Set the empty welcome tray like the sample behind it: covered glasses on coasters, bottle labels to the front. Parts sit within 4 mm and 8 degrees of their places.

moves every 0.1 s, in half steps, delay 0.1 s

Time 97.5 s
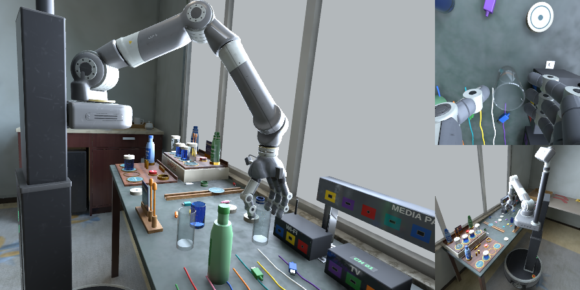C509 R541578435503600501588497547061t500457676i530542678m500541678r470542678e479436462

Rt500504500i500496500m500495500r500496500
Rt500512500i500488500m500488500r500488500
Rt500512500i500488500m500488500r500488500
Rt500507500i500493500m500494500r500493500
Rt500500499i500503500m500499499r500503500
Rt500503498i500503499m500497498r500503499
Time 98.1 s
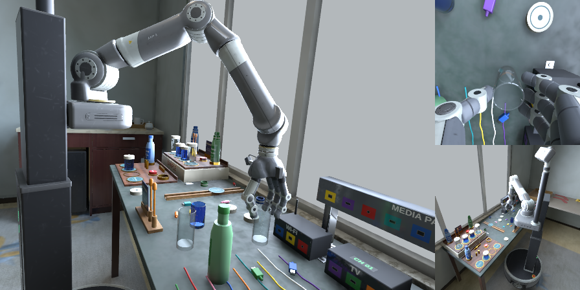C509 R541578435503600501588497547047t500465677i530531678m500535679r470531678e479435462

Rt500507497i500501499m500495498r500501499
hold
Rt500509498i500496499m500491498r500496499
hold
Rt500507499i500497500
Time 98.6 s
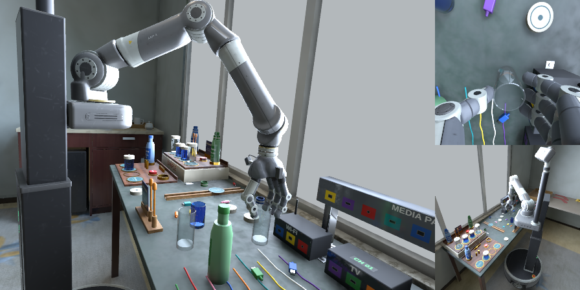C509 R541578435503600501588497547047t500466675i530532677m500536678r470532677e479436462

R498496502t500507499m500490498r500498500
R492482509i500499500m500489498
R483468517i500499500r500498500
R463464539
R446466558
